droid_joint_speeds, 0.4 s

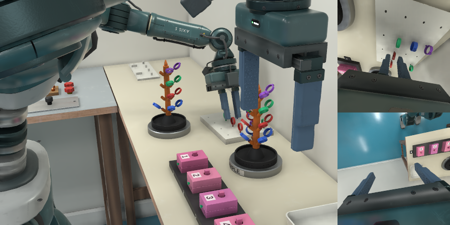R joints 1 102 14 126 -72 95 -142, 315 -362 324, 0 0 -100, 0 100 0, 110. L joints 62 44 -77 63 -83 68 105, 545 272 52, 2 -38 -93, 100 4 0, 21. Torso joints 477. Base. Camera 88 -767 515, 24 90 -37, 96 -27 -5

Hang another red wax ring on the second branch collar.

[0.00, 0.00, 0.00, 0.00, 0.00, 0.00, 0.00, 0.00, -0.05, -0.06, -0.01, -0.08, 0.00, -0.05, -0.05, 0.81, 0.000, 0.000, 0.000, 0.000]
